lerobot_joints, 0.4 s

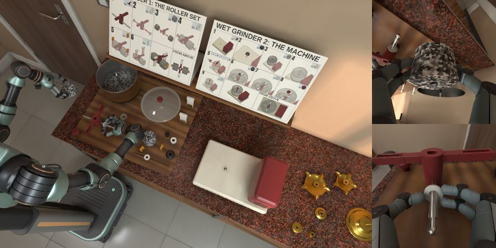R joints 12 5 58 74 -89 -20, 444 -65 46, -5 93 -36, 100 6 0, 24, tips 0 -23 130, 12 19 131, -12 18 130. L joints 9 8 108 34 -97 -131, 512 173 171, 27 -43 -86, 79 61 -6, 68, tips 0 44 145, 12 -40 142, -12 -42 143. Torso joints 780. Base. Camera 165 -695 1300, 35 16 -92, 41 -91 0
{"right_j1.pos": 12.3, "right_j2.pos": 5.1, "right_j3.pos": 58.1, "right_j4.pos": 73.6, "right_j5.pos": -88.6, "right_j6.pos": -20.3, "right_grip.pos": 19, "right_thumb_x.pos": 0.0, "right_thumb_y.pos": -22.9, "right_thumb_z.pos": 129.7, "right_index_x.pos": 11.5, "right_index_y.pos": 18.5, "right_index_z.pos": 130.6, "right_middle_x.pos": -11.5, "right_middle_y.pos": 17.6, "right_middle_z.pos": 130.4, "left_j1.pos": 9.0, "left_j2.pos": 8.0, "left_j3.pos": 107.7, "left_j4.pos": 33.5, "left_j5.pos": -96.8, "left_j6.pos": -131.2, "left_grip.pos": 54, "left_thumb_x.pos": 0.0, "left_thumb_y.pos": 43.8, "left_thumb_z.pos": 144.6, "left_index_x.pos": 11.5, "left_index_y.pos": -40.5, "left_index_z.pos": 142.2, "left_middle_x.pos": -11.5, "left_middle_y.pos": -41.6, "left_middle_z.pos": 142.7, "t1.pos": 779.6, "forward.pos": 0.0, "left.pos": 0.0, "turn_left.pos": 0.0}

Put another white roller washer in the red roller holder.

{"right_j1.pos": 11.9, "right_j2.pos": 2.8, "right_j3.pos": 59.0, "right_j4.pos": 71.6, "right_j5.pos": -87.5, "right_j6.pos": -19.5, "right_grip.pos": 7, "right_thumb_x.pos": 0.0, "right_thumb_y.pos": -17.9, "right_thumb_z.pos": 127.5, "right_index_x.pos": 11.5, "right_index_y.pos": 13.5, "right_index_z.pos": 128.6, "right_middle_x.pos": -11.5, "right_middle_y.pos": 13.8, "right_middle_z.pos": 128.4, "left_j1.pos": 9.0, "left_j2.pos": 8.1, "left_j3.pos": 108.0, "left_j4.pos": 33.7, "left_j5.pos": -97.0, "left_j6.pos": -131.0, "left_grip.pos": 42, "left_thumb_x.pos": 0.0, "left_thumb_y.pos": 10.1, "left_thumb_z.pos": 136.6, "left_index_x.pos": 11.5, "left_index_y.pos": -16.6, "left_index_z.pos": 137.6, "left_middle_x.pos": -11.5, "left_middle_y.pos": -16.8, "left_middle_z.pos": 138.1, "t1.pos": 779.8, "forward.pos": 0.0, "left.pos": 0.1, "turn_left.pos": 0.0}
